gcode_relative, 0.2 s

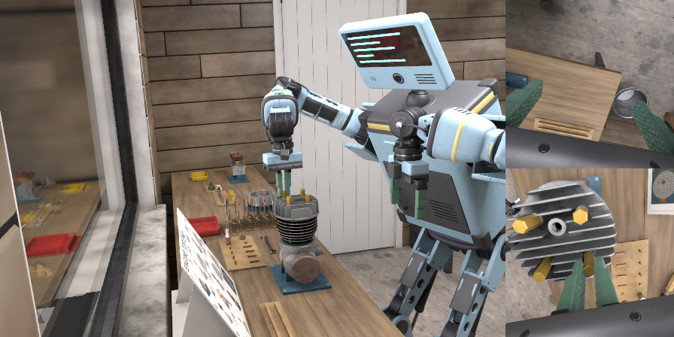R 497 -176 278, 0 0 -100, 96 -27 0, 12. L 389 204 302, 0 -1 -100, 34 94 -1, 110. Base. Camera 1253 959 672, -49 -84 -23, -86 51 -6

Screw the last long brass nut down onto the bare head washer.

T1 G91 G1 X0.0 Y0.0 Z0.0 A0.0 B0.0 C0.0 S27.2
